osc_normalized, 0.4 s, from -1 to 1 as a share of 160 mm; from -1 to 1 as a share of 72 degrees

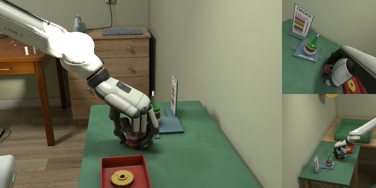R 547 12 27, 3 -1 -100, 89 -46 3, 41, tips 21 34 177, 34 97 179, 9 97 179, -14 57 94, -30 55 85. Base. Camera 393 -658 454, 24 89 -39, 97 -26 -1

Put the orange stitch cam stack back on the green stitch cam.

[0.000, 0.000, 0.000, 0.000, 0.000, 0.000, 0.62, 0.004, 0.007, -0.008, -0.003, -0.027, -0.005, 0.000, -0.023, -0.009, 0.001, 0.004, -0.019, 0.007, -0.004, -0.020, 0.000, 0.000, 0.000]
